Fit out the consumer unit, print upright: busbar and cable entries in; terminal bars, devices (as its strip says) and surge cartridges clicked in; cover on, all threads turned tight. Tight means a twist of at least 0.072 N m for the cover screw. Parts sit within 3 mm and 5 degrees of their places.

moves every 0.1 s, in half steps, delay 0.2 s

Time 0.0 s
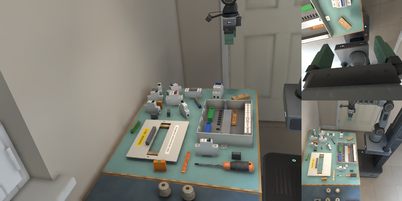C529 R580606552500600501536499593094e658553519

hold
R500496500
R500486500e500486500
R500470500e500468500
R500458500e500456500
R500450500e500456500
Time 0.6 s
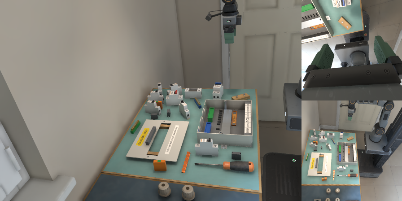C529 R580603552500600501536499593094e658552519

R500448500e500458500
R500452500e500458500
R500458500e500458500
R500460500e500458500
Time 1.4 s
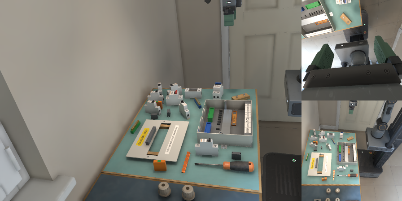C529 R580583552500600501536499593094e658534519

R500460500e500458500
R500468500e500458500
R500480500e500468500
hold
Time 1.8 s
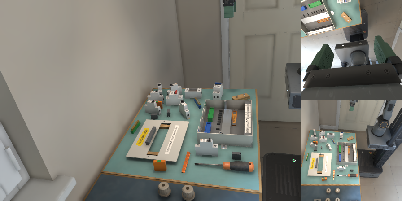C529 R580575552500600501536499593094e658525519

hold
hold
hold
hold
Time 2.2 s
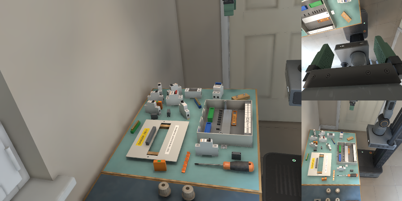C529 R580574552500600501536499593094e658521519

B500500504
B500500511
B500500520
B500500529
B500500537
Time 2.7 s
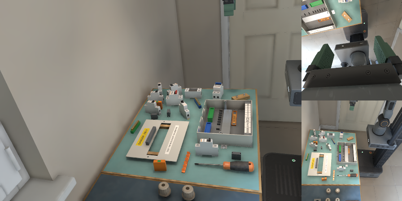C529 R579573550500600501534500594094e658521519

B500500544
B500500551
R500500498 B500500557
B500500563
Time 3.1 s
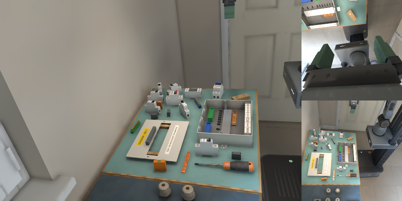C529 R576573538500600501523500597094e658521517

B500500569
B500500574
B500500578
B500500581
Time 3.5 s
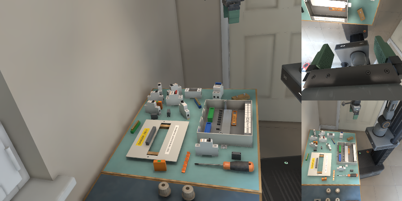C529 R572573517500600501504499600094e657521513

B500500583
B500500585
B500500585
B500500585
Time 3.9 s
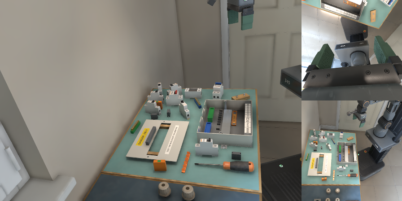C529 R574573492500600500480499598094e657521507

B500500583
B500500581
B500500579
B500500575
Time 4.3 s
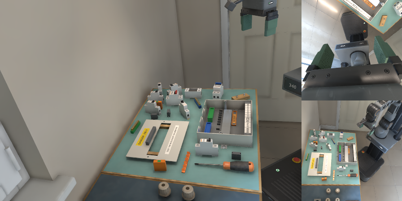C529 R582573466500600500456499590094e659521502

B500500570
B500500564
B500500558
B500500551
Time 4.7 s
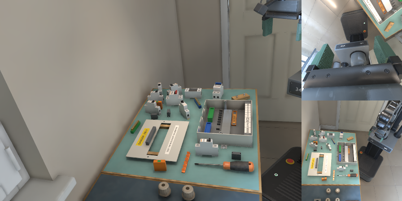C529 R594573446499600500438499578094e661521497

B500500544
R498500500 B500500536
B500500528
B500500519
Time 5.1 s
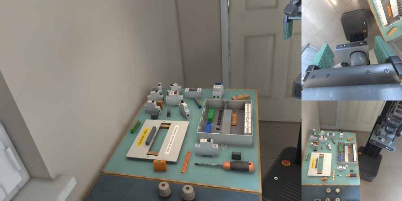C529 R604573434499600500427499568094e664521495

B500500511
R498500502 B503500504
B513500500
R498500498 B528500499
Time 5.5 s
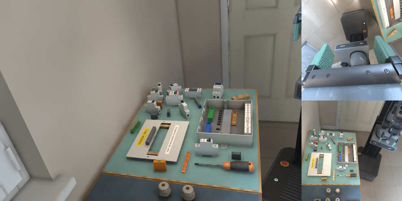C529 R608573430499600500424499565094e665521494

B542500499
B552500499
B555500499
B553500500
